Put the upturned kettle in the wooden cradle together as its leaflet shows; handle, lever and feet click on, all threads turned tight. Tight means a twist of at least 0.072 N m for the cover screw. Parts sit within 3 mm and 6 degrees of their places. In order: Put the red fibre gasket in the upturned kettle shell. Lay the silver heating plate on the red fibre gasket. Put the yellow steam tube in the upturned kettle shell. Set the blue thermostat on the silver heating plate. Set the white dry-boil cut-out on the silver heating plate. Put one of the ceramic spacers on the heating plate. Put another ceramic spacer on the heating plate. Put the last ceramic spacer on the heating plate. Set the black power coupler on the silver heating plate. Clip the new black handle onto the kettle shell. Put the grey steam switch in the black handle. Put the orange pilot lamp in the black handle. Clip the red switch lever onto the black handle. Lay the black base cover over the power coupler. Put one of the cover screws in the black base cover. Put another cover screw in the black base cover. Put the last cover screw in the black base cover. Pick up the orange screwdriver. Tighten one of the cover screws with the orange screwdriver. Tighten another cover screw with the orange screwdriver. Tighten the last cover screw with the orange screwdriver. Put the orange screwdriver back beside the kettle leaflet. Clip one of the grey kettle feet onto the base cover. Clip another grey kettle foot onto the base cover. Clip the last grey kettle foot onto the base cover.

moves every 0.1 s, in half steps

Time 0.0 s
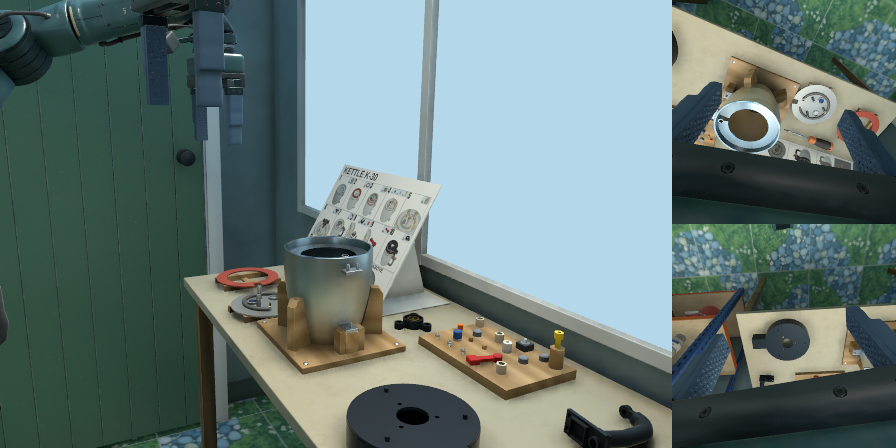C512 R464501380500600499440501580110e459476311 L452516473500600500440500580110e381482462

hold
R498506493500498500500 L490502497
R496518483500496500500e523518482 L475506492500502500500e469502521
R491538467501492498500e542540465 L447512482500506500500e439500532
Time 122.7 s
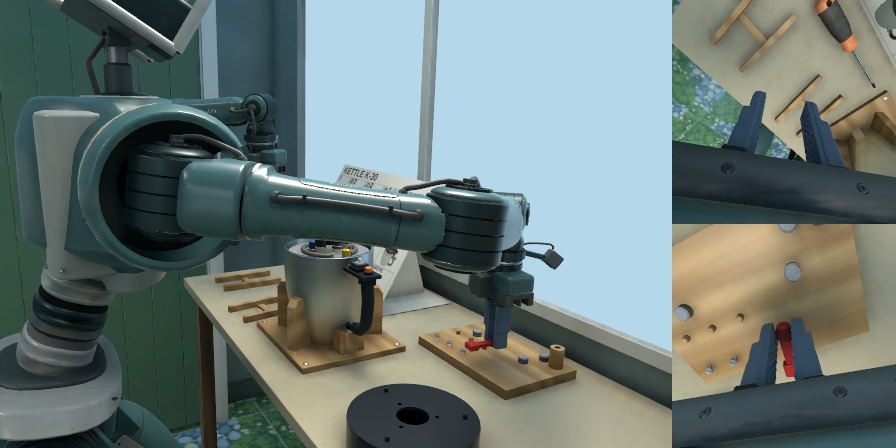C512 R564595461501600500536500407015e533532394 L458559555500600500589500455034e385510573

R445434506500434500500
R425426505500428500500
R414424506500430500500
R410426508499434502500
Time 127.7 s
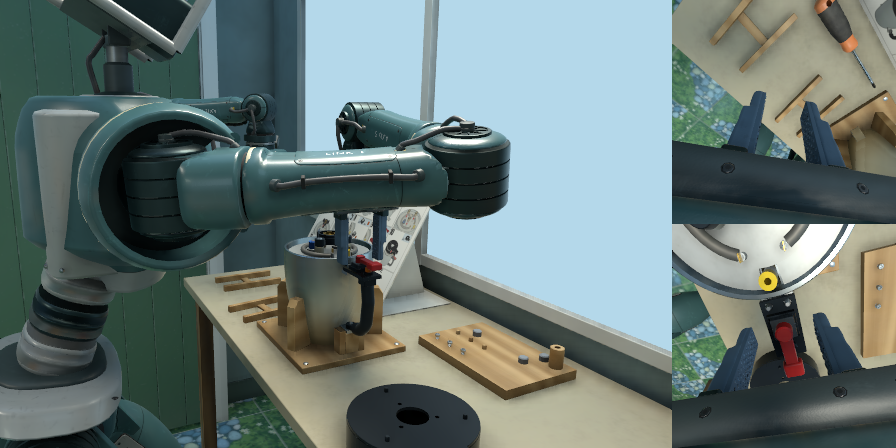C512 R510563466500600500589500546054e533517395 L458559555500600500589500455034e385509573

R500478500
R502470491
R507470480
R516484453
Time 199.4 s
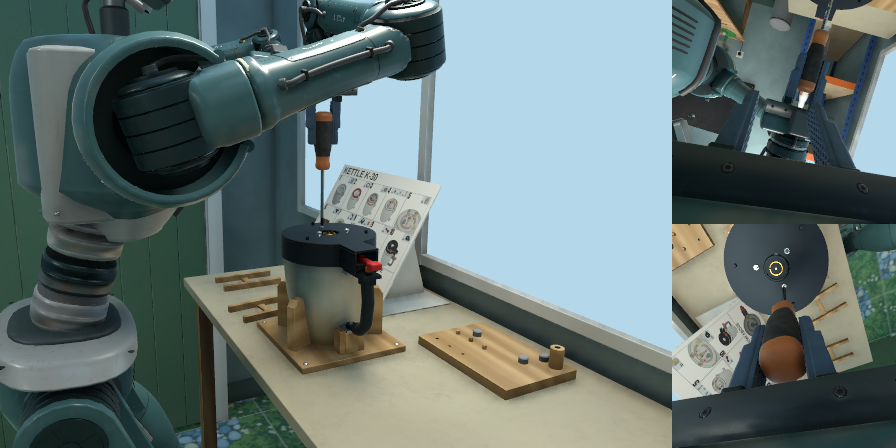C512 R493518498500600500403500474029e521480430 L475496524524546414595509531046e388486572

hold
R500502500
R499506502
R500510500
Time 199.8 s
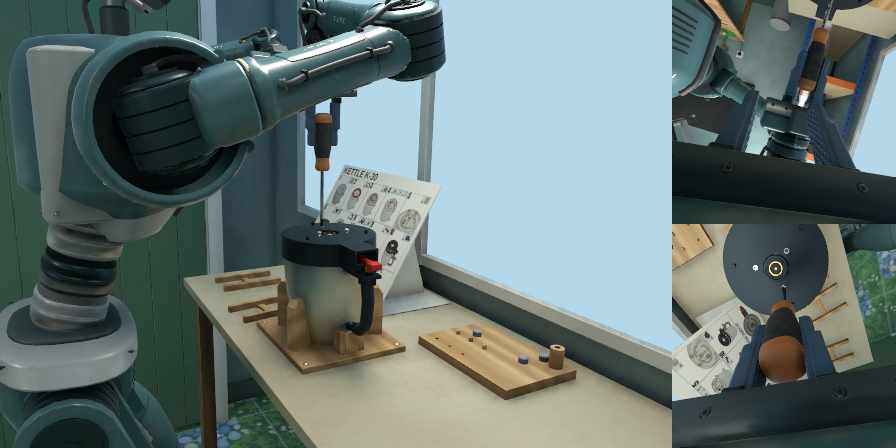C512 R493519498500600500403500474029e521480430 L475496524524546414595509531046e388486572

R500514500500504500500
R500512500500534500500
R502508501500570500500
R502506501500590500500
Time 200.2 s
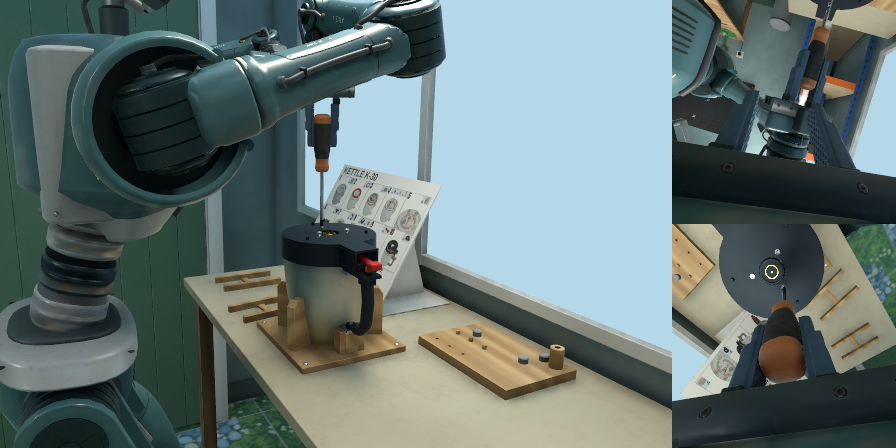C512 R493519498500600500400500508029e521480430 L474496524524546414595508531046e388486572

R502506501500594500500
R500506500500594500500
R500506500500594500500
R500504500500596500500
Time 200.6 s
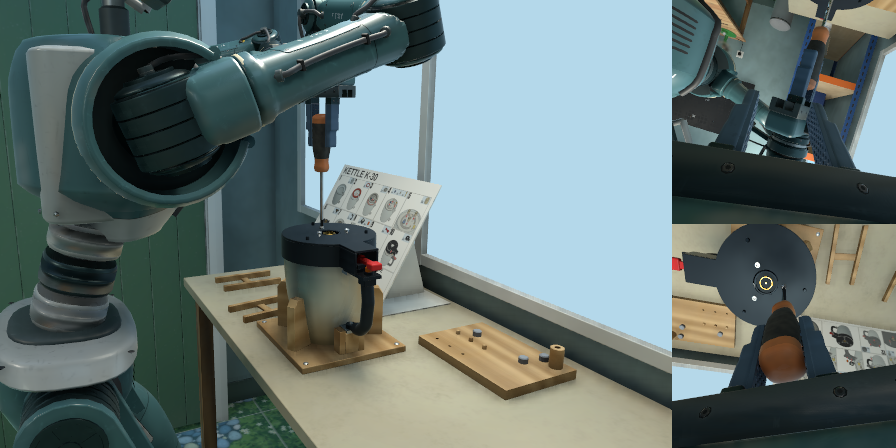C512 R493519498500600500428500570029e520476429 L474496524524546414595509531046e388486572

R502504501500594500500
R502506501500594500500
R500506500500594500500
R501506498500594500500
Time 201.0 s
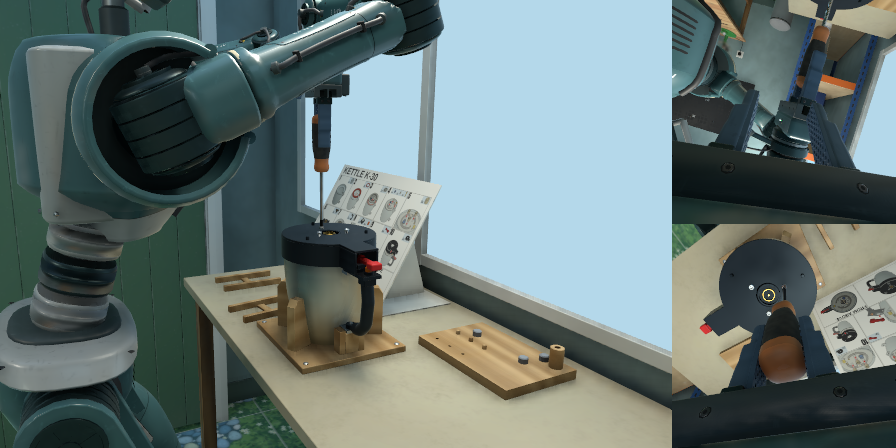C512 R493519498500600500489500599029e519473428 L474496524524546414595509531046e388486572

R501506498500594500500
R500506500500596500500
R500506500500596500500
R500506500500594500500
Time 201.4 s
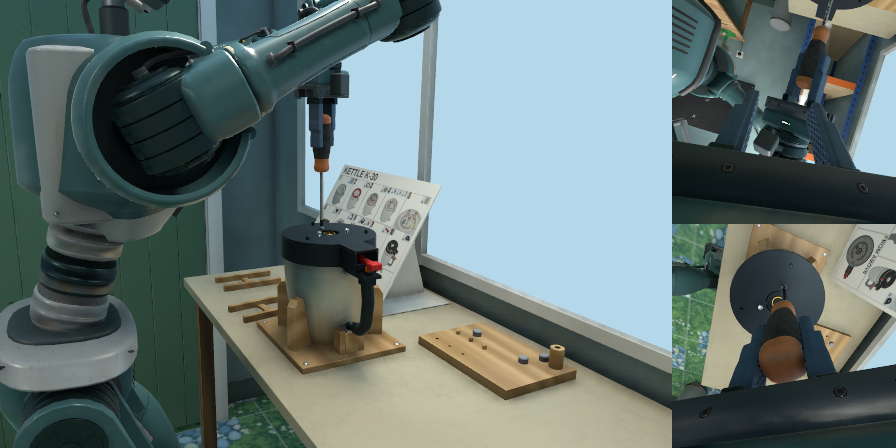C512 R493520498500600500556500583029e517469427 L474496524524546414595509531046e388486572

R500506500500594500500
R502506501500594500500
R502506501500594500500
R500506500500594500500
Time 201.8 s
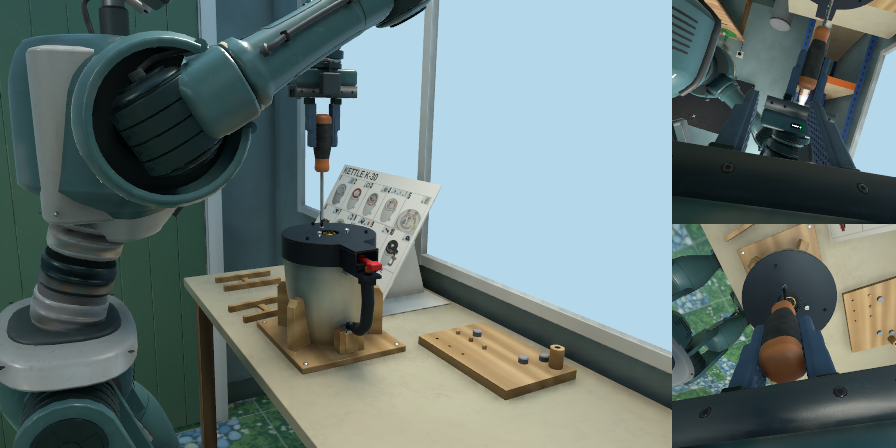C512 R493520498500600500596500529029e515465426 L474496524524546414595509531046e388486572

R500506500500594500500
R500506500500594500500
R500506500500596500500
R500506500500596500500
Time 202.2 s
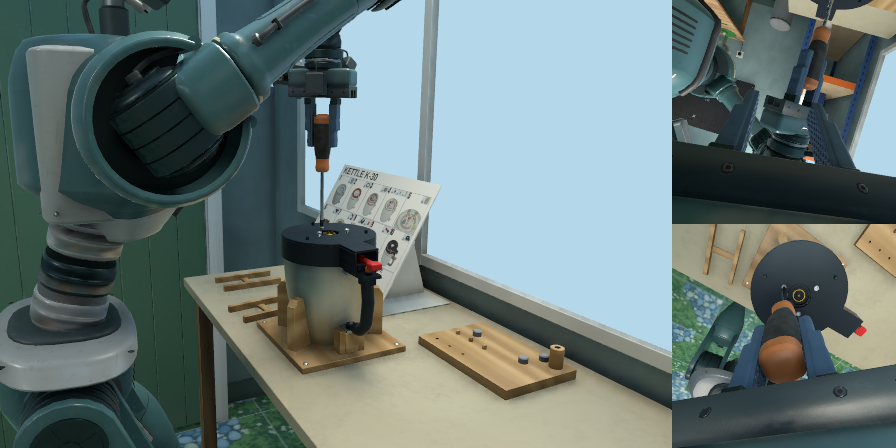C512 R493520498500600500592500461029e512460425 L474496524524546414595509531046e388486572

R500508500500594500500
R500508500500594500500
R502506501500594500500
R502506501500594500500
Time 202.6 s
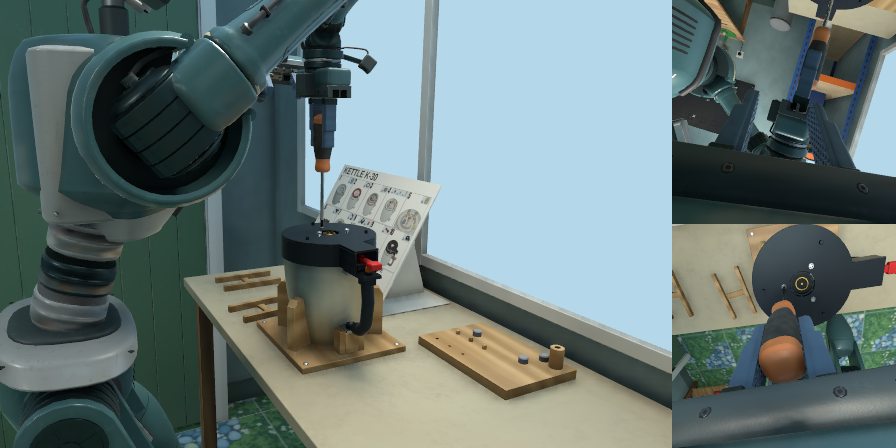C512 R493520498500600500546500411029e508455424 L474496524524546414595509531046e388486572

R502506501500594500500
R500506500500594500500
R500506500500596500500
R500506500500594500500
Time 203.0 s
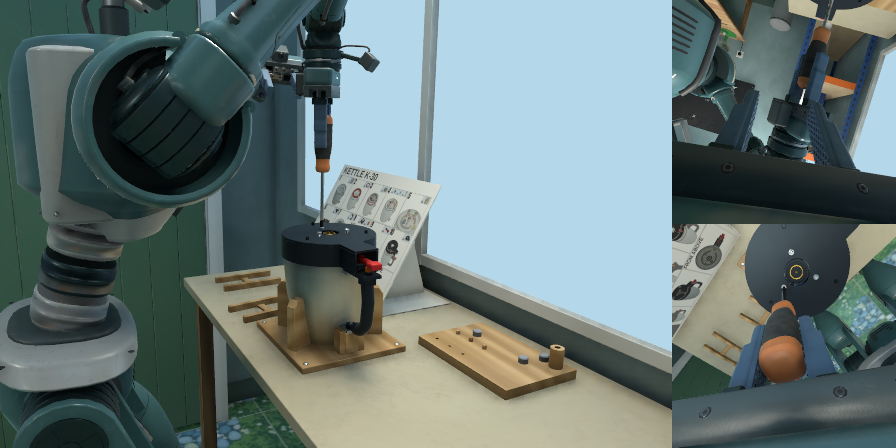C512 R493520498500600500479500402029e503450424 L474496524524546414595509531046e388486572

R502506501500594500500
R502506501500594500500
R502506501500596500500
R500506500500594500500
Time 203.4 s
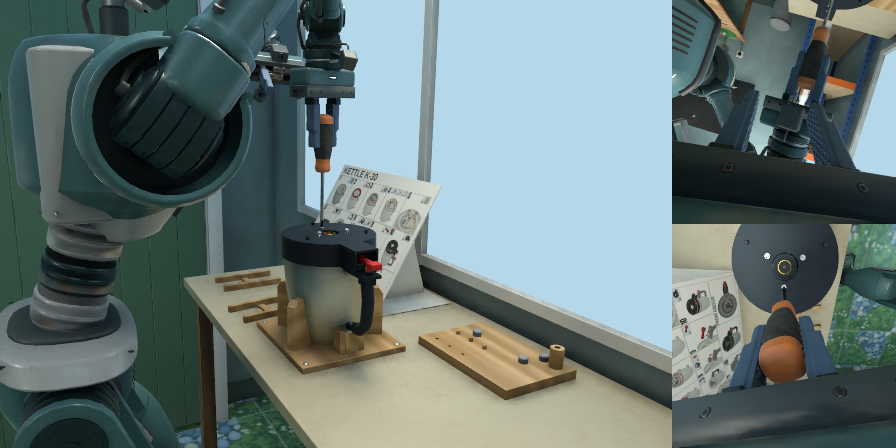C512 R494520498500600500421500439029e496445425 L474496524524546414595509531046e388486572

R500506500500594500500
R500506500500586500500
R502506501500552500500
R502506501500518500500
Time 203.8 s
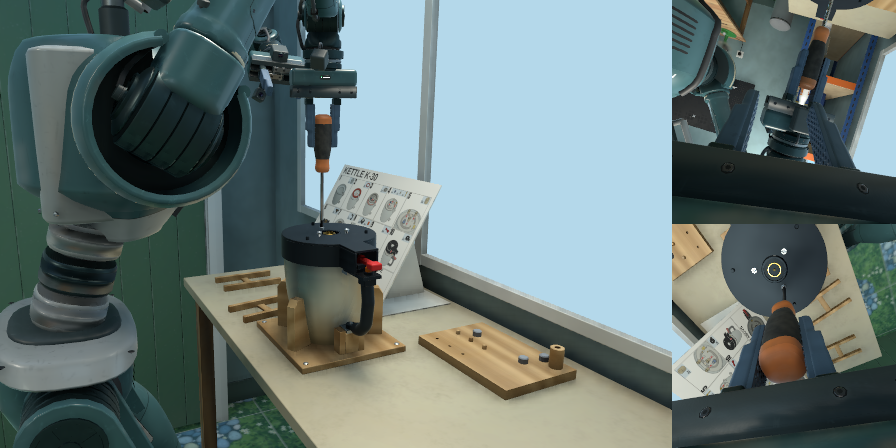C512 R494520498500600500402500482029e489441426 L474496524524546414595508531046e388486572

R502506501500504500500
hold
R500504500
R500498500
R500492500500490500500
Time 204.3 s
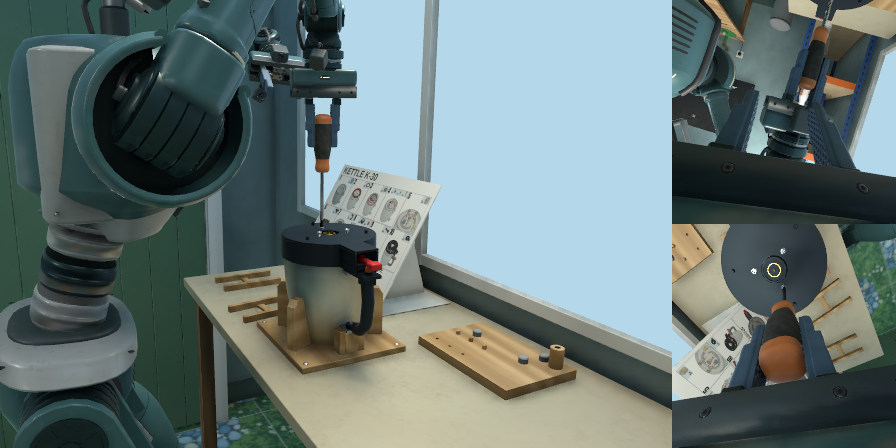C512 R494519498500600500402500482029e489441426 L475496524524546414595509531046e388486572

R500490500500446500500
R500494500500404500500
R500500500500386500500
R500500500500384500500
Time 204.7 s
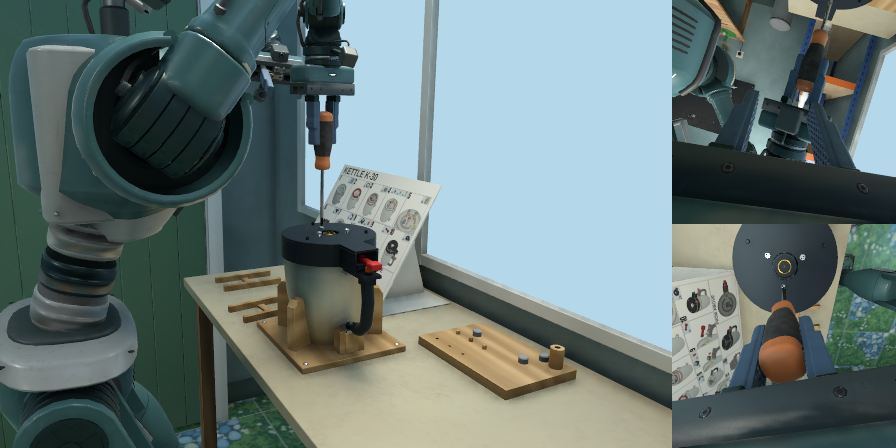C512 R493519498500600500436500423029e496445425 L475496524524546414595509531046e388486572

R500500500500384500500
R500500500500384500500
R500500500500382500500e533528501
R500500500500384500500
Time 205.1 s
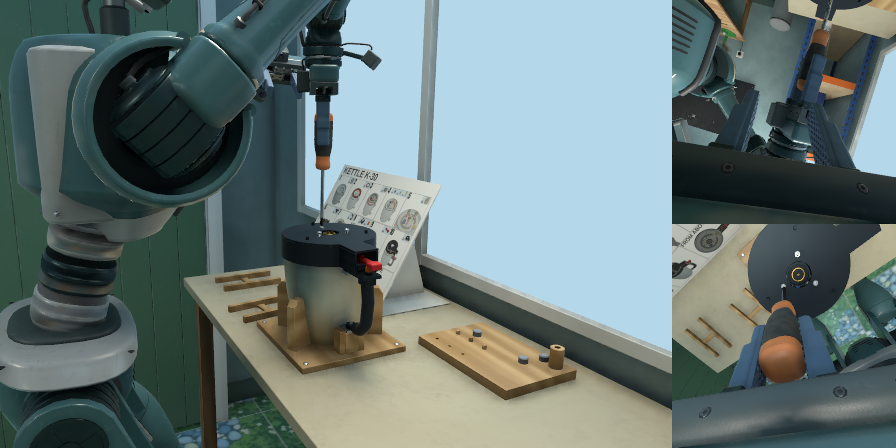C512 R493518498500600500517500402029e505452424 L475496524524546414595509531046e388486572

R500500500500384500500
R500500500500384500500
R502500501500384500500
R500500500500382500500e522530505
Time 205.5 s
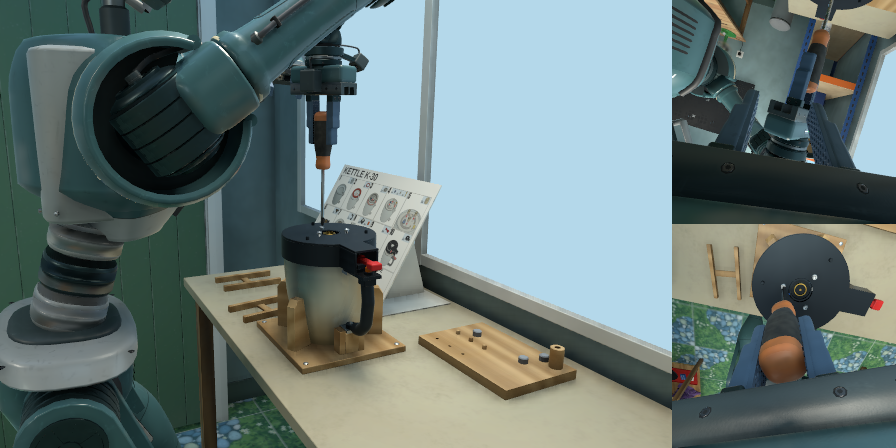C512 R494518498500600499586500450029e511459425 L475496524524546414595509531046e388486572

R500500500500384500500
R500500500500384500500
R499500502500382500500
R499500502499382502500e515526507
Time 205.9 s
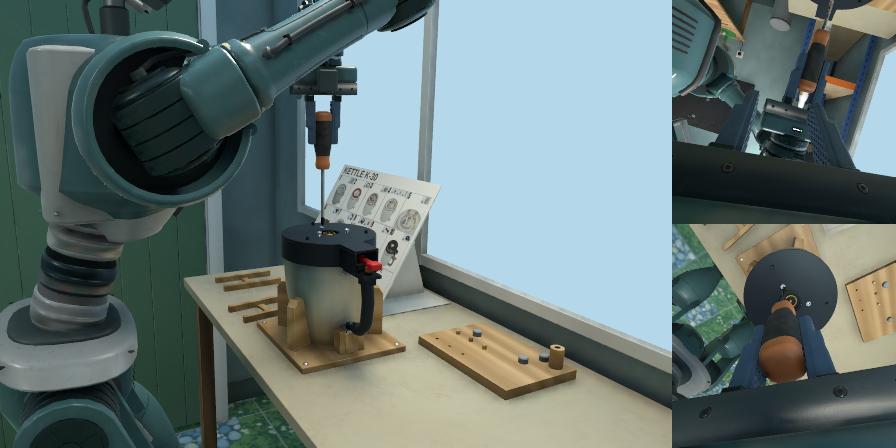C512 R493518498500600500594500534029e516466426 L475496524524546414595509531046e388486572

R500500500499384502500
R500500500500384500500
R500502500500384500500
R500500500500382500500
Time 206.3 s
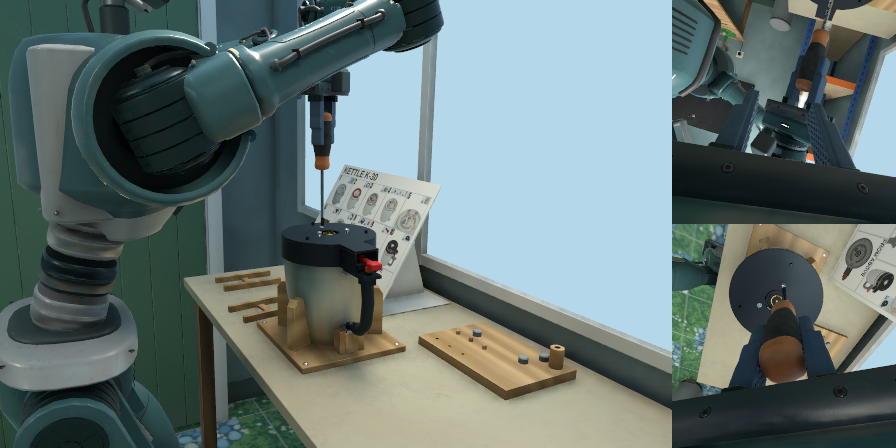C512 R494519498500600500535500594029e519472428 L475496524524546414595509531046e388486572

R498500499500382500500e508522506
R498500499500394500500
R500500500500436500500
hold
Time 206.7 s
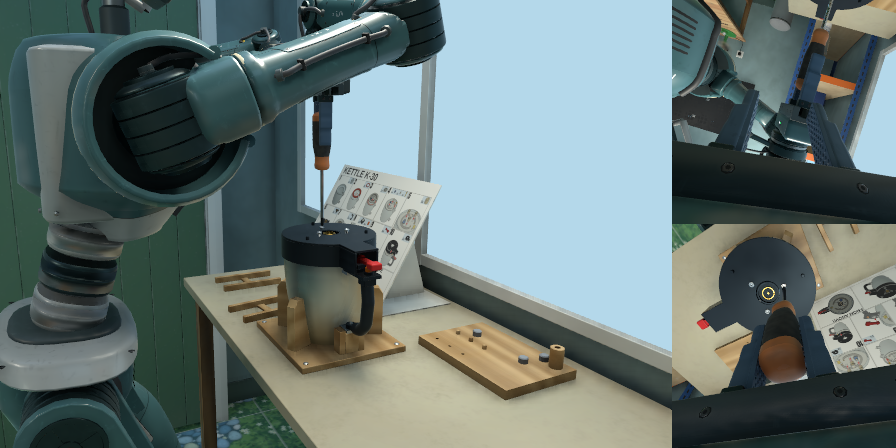C512 R493519498500600500475500597029e520476429 L475496524524546414595509531046e388486572

hold
R500498500500500500500
R500502500
R497506500
R498510499
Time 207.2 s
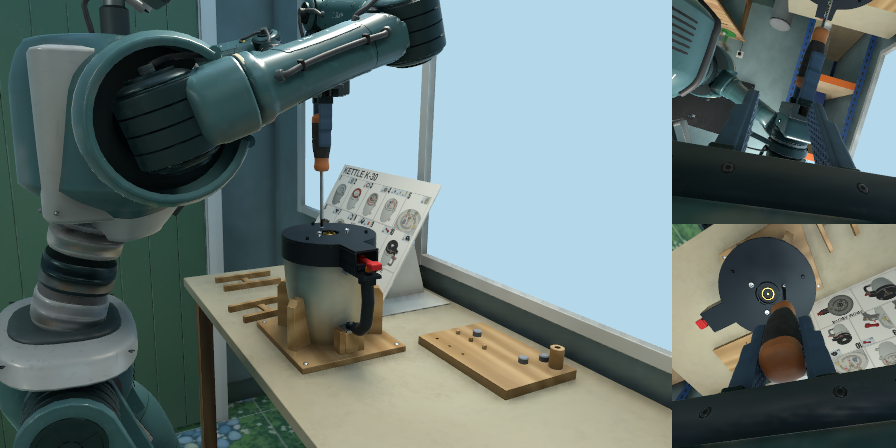C512 R493519498500600500474500597029e520476429 L475496524524546414595509531046e388486572

R498514499
R500514500500524500500
R500510500499562502500
R502508501499588502500
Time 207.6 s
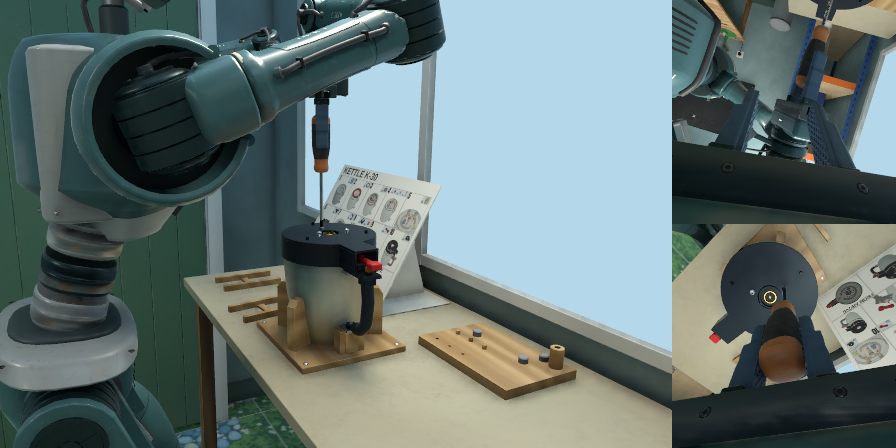C512 R493520498500600500504500600029e520476429 L474496524524546414595508531046e388486572

R500506500499596502500
R500506500500598500500
R500506500500598500500
R500506500500598500500
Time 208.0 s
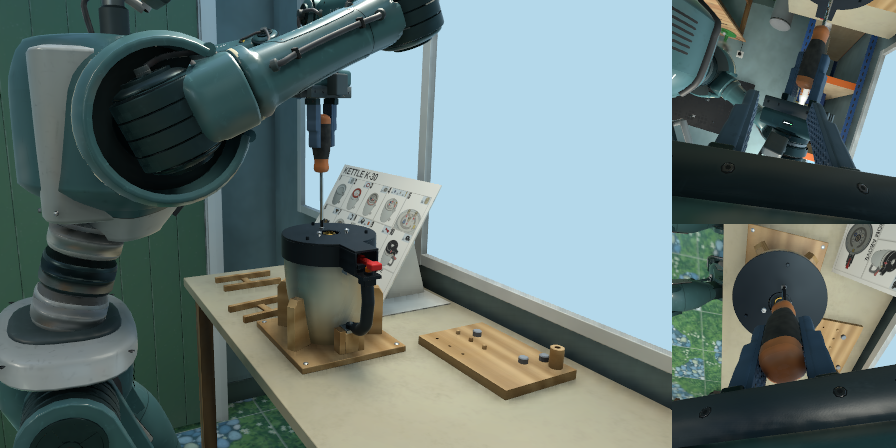C512 R493520498501600500568500573029e519472428 L474496524524546414595509531046e388486572

R500506500500596500500
R501506498500596500500
R500500500500466500500
hold
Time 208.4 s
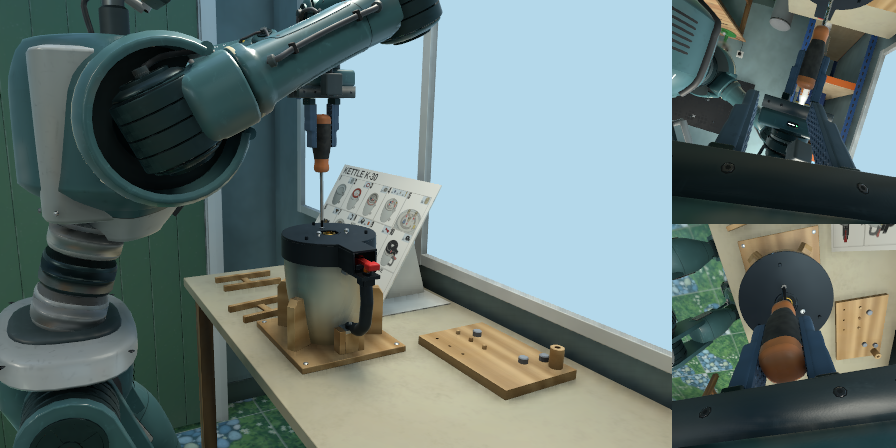C512 R493520498501600500580499561029e518470427 L474496524524546414595509531046e388486572

hold
R502500501500494500500
hold
R500496500
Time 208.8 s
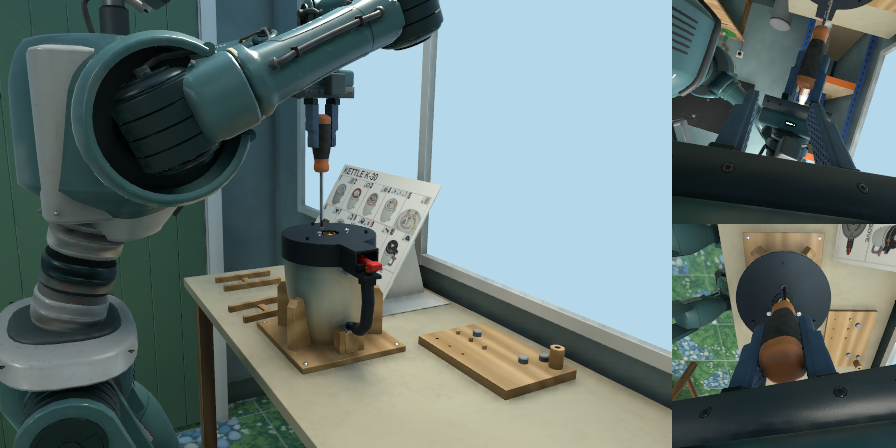C512 R493520498500600500575500566029e518471428 L474496524524546414595509531046e388486572

R500490500
R500482500
R500480500
R499484502
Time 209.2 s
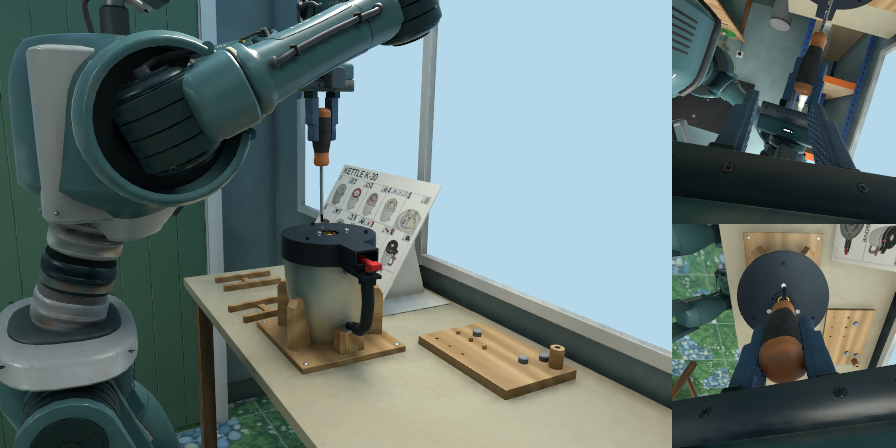C512 R493516498501600500575500566029e518470427 L474496524524546414595509531046e388486572

hold
R500498500
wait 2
R501500490500456500500
R501500480499410502500e516518487
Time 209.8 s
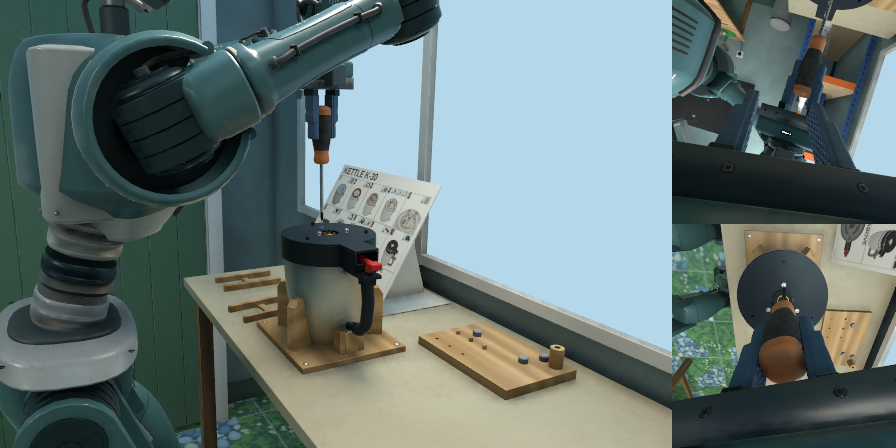C512 R493516497501600500567500575029e518471427 L474496524524546414595509531046e388486572

R501502477499394502500e517520486
R499502476500394500500
R498500477500394500500
R498500477499394502500e513518488
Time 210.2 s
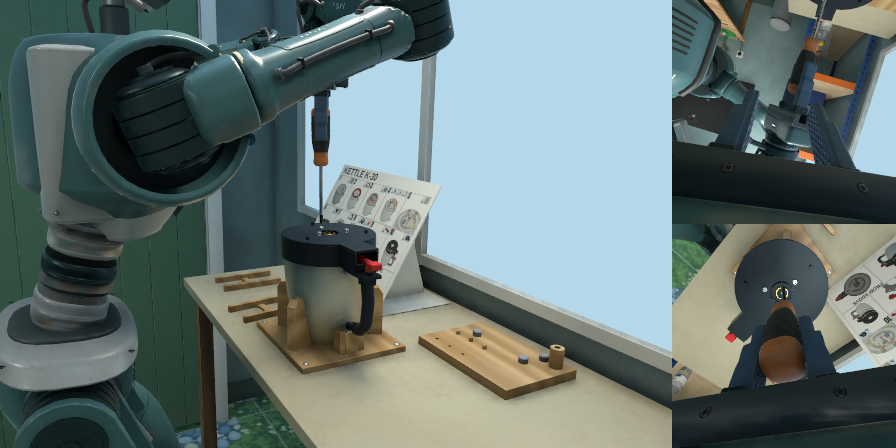C512 R493516492500600500493500600029e522475424 L475496524524546414595509531046e388486572

R498502477499394502500e507500482
R498502477500394500500e508504481
R498500477500394500500e507502482
R498502477500394500500e507500482
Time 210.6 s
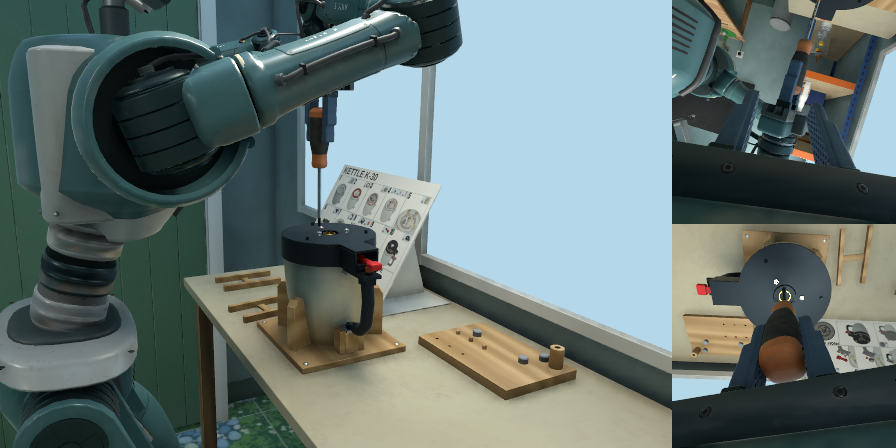C512 R493517488500600500424500565029e524477420 L475496524524546414595509531046e388486572

R499502483500394500500e507508488
R499502489500394500500e508522499
R500502494498394499500e508526506
R501502498500400500500
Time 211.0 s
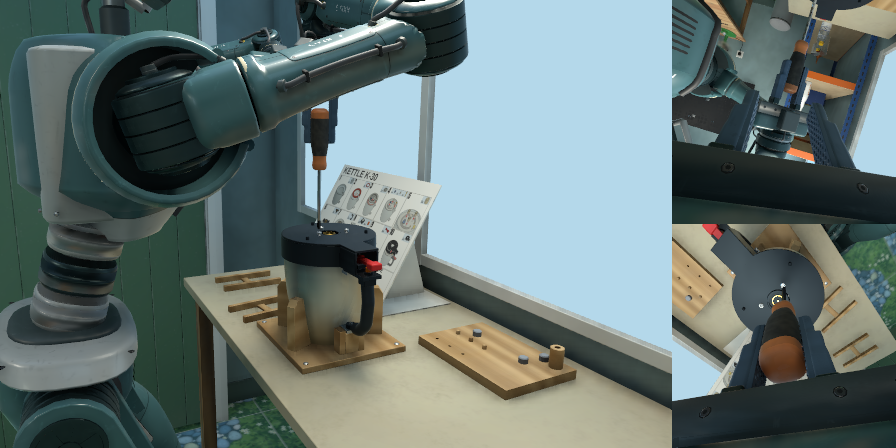C512 R493517485500600500400500492029e526480420 L475496524524546414595509531046e388486572

R500502500500436500500
hold
hold
R499500502500500500500
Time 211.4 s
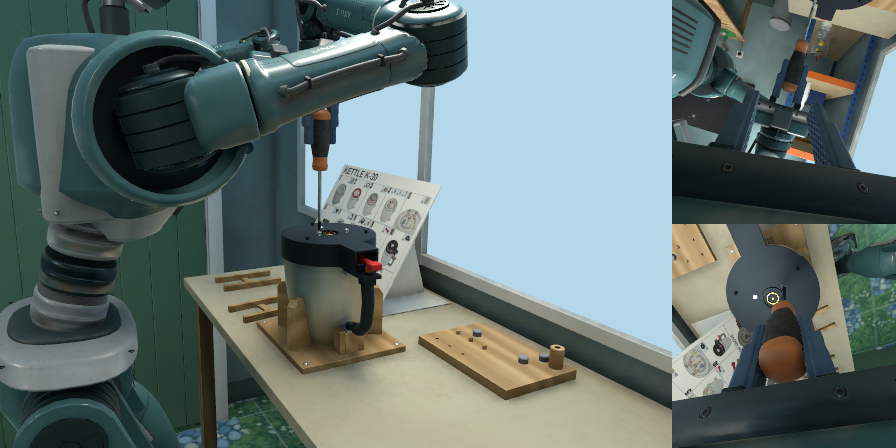C512 R493517485500600500406500465029e526482420 L475496524524546414595509531046e388486572

hold
R500504500
R501510498
R501514498
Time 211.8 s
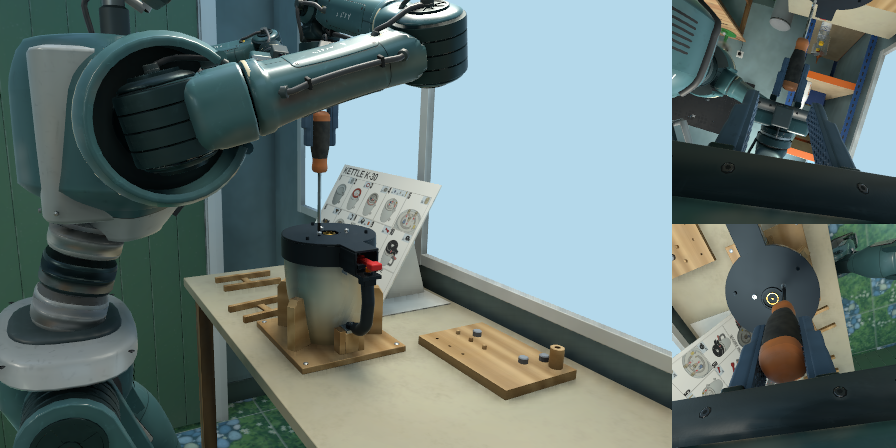C512 R493518485500600500406500465029e526483420 L475496524524546414595509531046e388486572

R500514500500506500500
R499512502500538500500
R500510500500572500500
R500508500500590503500
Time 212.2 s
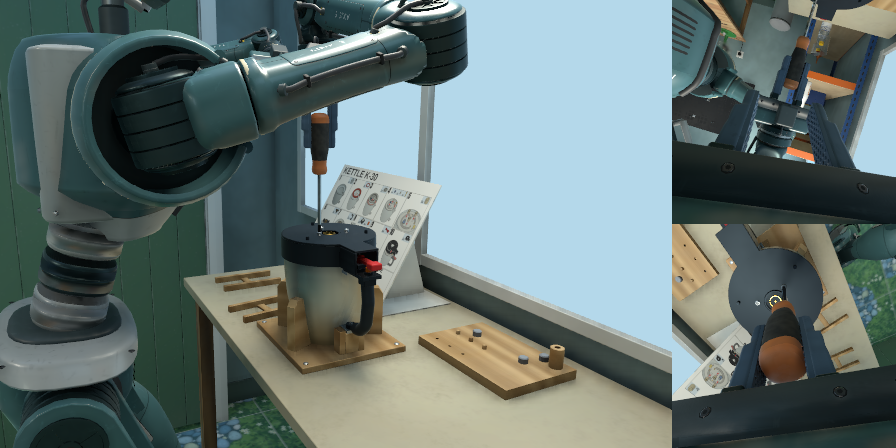C512 R492519485501600500400501491029e526482420 L474496524524546414595508531046e388486572

R500506500500594503500
R500506500500594500500
R500506500500594500500
R500504500500594500500
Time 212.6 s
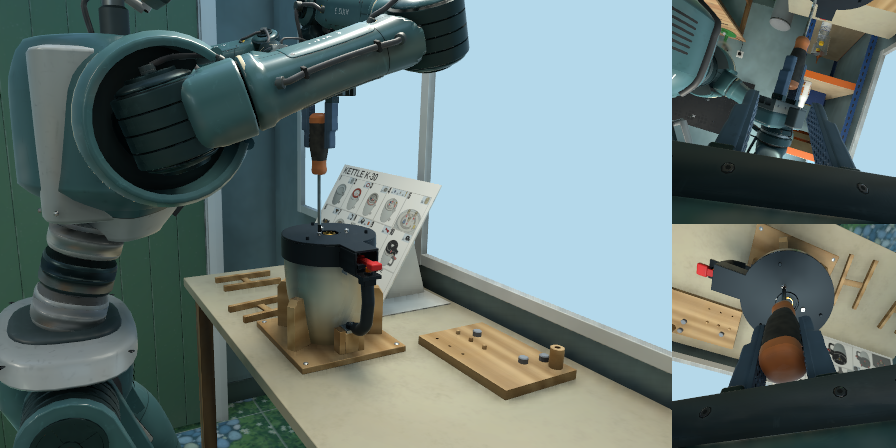C512 R492519485500600500417500556029e525478418 L474496524524546414595509531046e388486572

R500506500502596501500
R500506500502596501500
R500504500499594502500
R500504503499594502500
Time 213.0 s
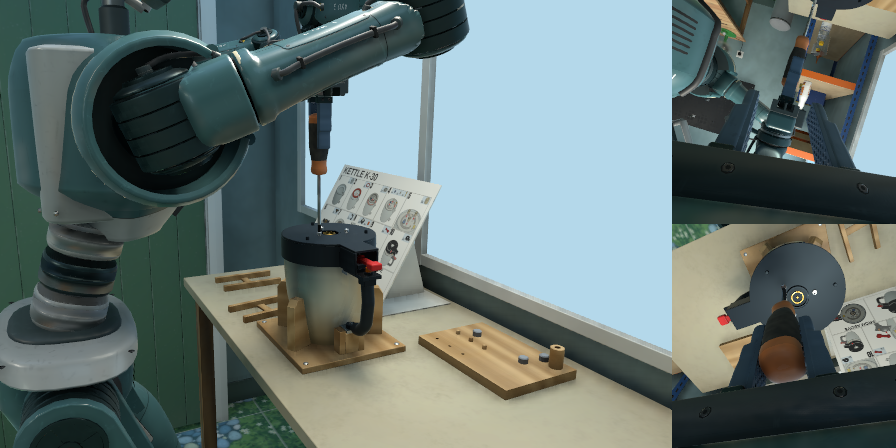C512 R493519485500600500472500596029e524474417 L474496524524546414595509531046e388486572

R500504500500594500500
R500506500500594500500
R500506500502596501500
R500504500500594500500
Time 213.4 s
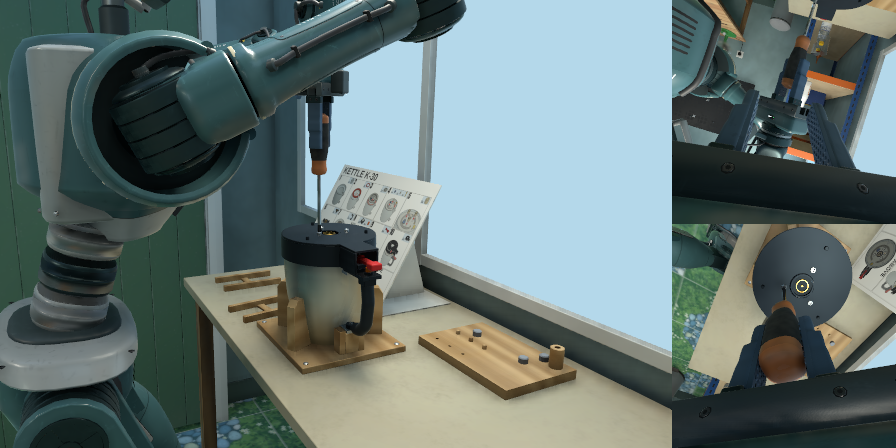C512 R493519485500600500540500592029e522470415 L474496524524546414595508531046e388486572

R500504500500594500500
R500506500500594500500
R500506500500596500500
R500506500500594500500
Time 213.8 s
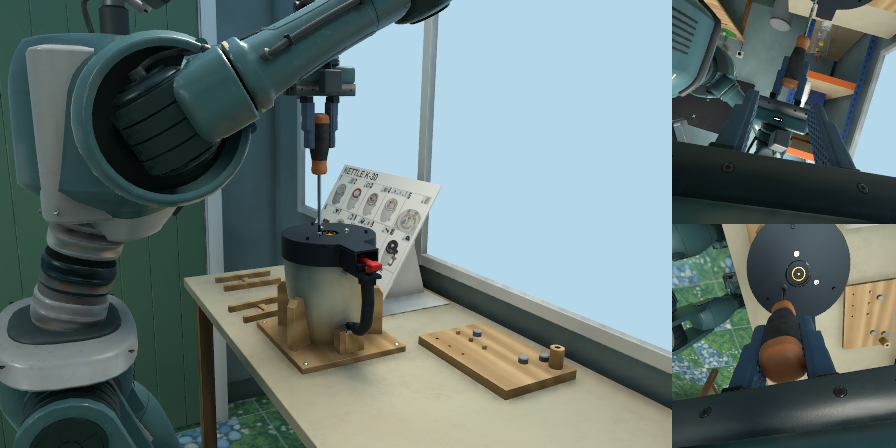C512 R493519485500600500589500545029e520465414 L474496524524546414595509531046e388486572

R500506500500594500500
R500506500500594500500
R500506500500594500500
R500506500500596500500
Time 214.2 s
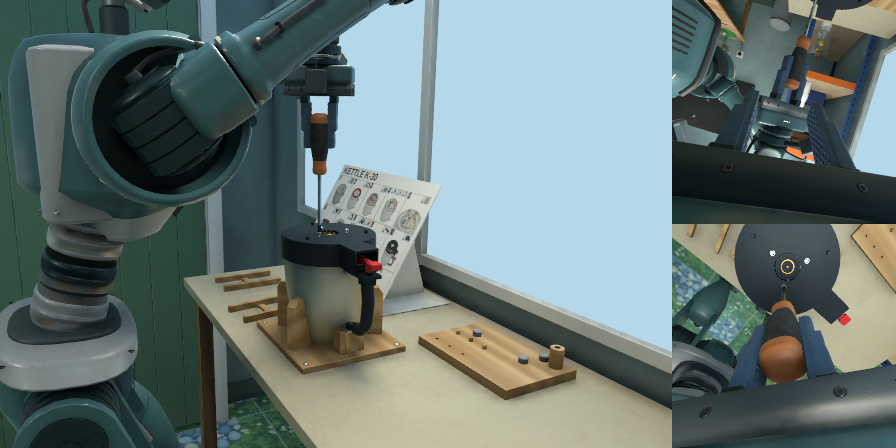C512 R493519484501600500598499478029e517459413 L474496524524546414595509531046e388486572

R500506500500596500500
R500506500500594500500
R500506500499594502500
R500506500499594502500
